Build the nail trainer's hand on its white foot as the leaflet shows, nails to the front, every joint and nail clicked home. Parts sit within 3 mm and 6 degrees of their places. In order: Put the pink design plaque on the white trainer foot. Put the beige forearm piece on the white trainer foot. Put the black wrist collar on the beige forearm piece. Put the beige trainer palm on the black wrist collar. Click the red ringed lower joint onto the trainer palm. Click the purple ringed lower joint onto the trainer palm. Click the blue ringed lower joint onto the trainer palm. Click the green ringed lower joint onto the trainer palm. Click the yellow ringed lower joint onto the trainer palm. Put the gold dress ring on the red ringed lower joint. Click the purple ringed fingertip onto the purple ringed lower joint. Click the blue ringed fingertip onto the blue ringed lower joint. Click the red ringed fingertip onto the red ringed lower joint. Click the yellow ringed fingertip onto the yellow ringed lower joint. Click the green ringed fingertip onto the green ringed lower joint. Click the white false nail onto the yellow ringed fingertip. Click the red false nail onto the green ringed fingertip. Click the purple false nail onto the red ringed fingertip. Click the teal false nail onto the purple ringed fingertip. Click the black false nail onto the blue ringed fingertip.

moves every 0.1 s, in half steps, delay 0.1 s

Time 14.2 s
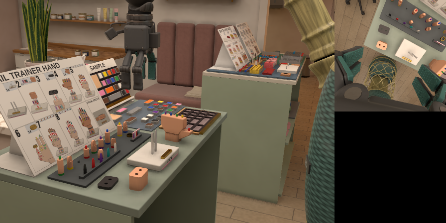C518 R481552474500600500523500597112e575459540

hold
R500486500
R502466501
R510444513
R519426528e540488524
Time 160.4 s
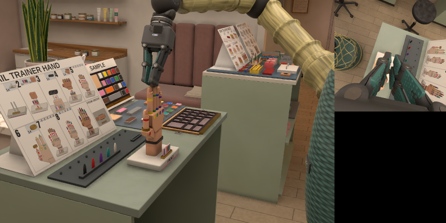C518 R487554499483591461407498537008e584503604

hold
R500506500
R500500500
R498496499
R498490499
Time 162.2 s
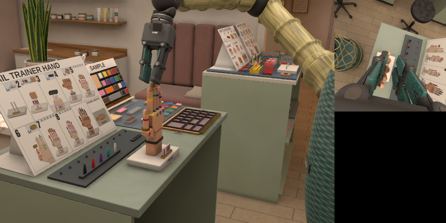C518 R486551499482591462408499540021e585501604

R440480511500500500504e465504483
R426518516e456514485
R430554514498500499500
R446580511
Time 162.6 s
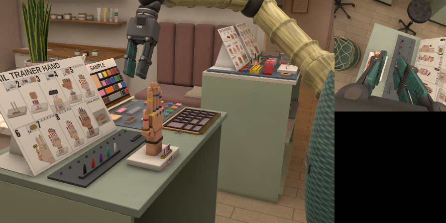C518 R474551502483591462408499540026e578502601

R457594509
R467598507e466538504
R469600506500500500503e468542505
R472602506e468540502
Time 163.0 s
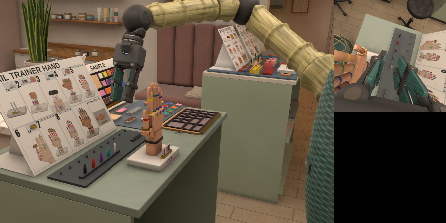C518 R465571504483591461408500539026e570509600

R472598506e469538501
R476590504e472536500
R481580505
R488560503
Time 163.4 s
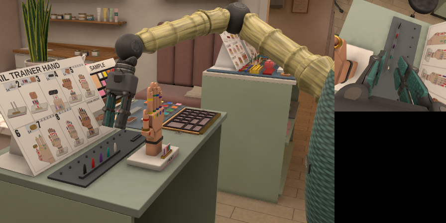C518 R459591505484591461408500539029e563517600

R497538500
R501520498
hold
hold
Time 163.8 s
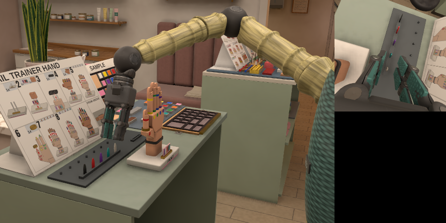C518 R458599506483591461408500539029e560521600

R501498498
hold
hold
R500512500500500500484
R500524500
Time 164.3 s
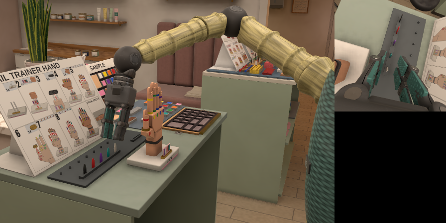C518 R458599505483591461408500539029e560520600

R501528498
R501524498e495514503
R501514498
hold
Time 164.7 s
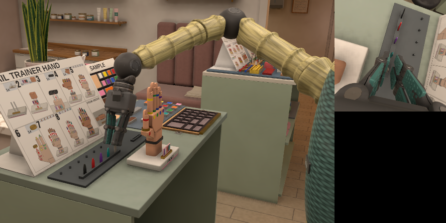C518 R458604505483591461408500539013e559523600

hold
R500500500500500500487
R500500500
hold
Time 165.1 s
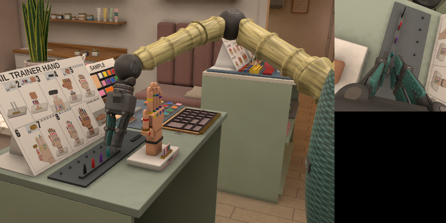C518 R458605505483591461408500539009e559523601

hold
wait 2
R501480498
R501456498
R502428497
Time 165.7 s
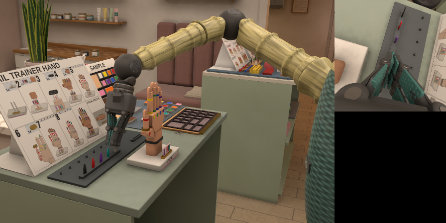C518 R458604506483591461408500539001e560523600

R507408495e520468498
R517398491e525464497
R530400485e530460498
R539402480e531458496
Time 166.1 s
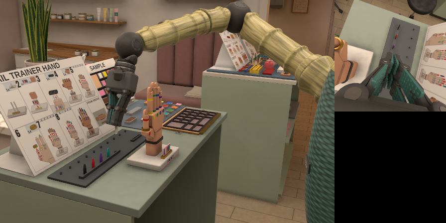C518 R460585505483591461408500540001e564515600

R543404478e531460496
R545406475e531462496
R545408475e531462494
R548410474e531462494
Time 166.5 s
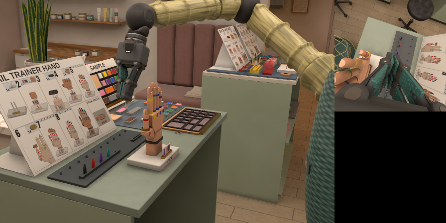C518 R469564500483591461408499540001e571506599

R554416471e531464494
R562440467e532470498
R565472467e530480501
R543502478e518494504
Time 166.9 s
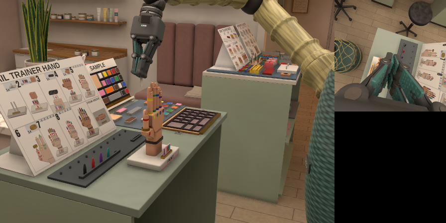C518 R481547494483591461408499540001e579498598

R517522491e502504504
R502522497e496506505
Re497502500
hold
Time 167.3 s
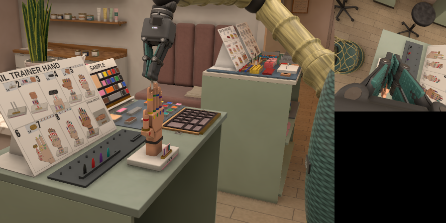C518 R487549491483591461408500540001e581498599

hold
R496502505504500498500
R493506509507500498500
R494510508507498498500
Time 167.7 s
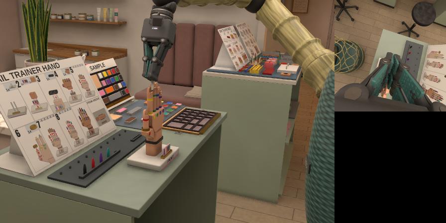C518 R487549491484591462408500540001e581498599

R496512505507498498500
R498514503
R497514500
hold
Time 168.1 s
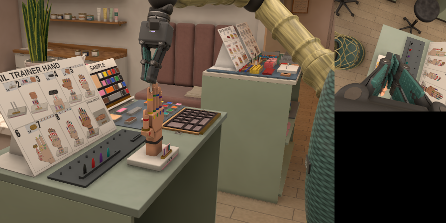C518 R486551493485593466408500539001e579497598

hold
R500506500
R503500500
R504496498
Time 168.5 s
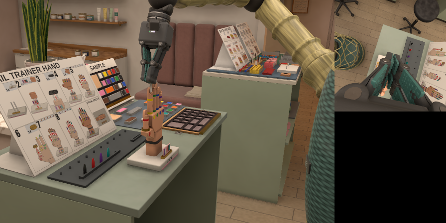C518 R486551493485593466408500539001e579497598

R502494497
R501494498
hold
hold
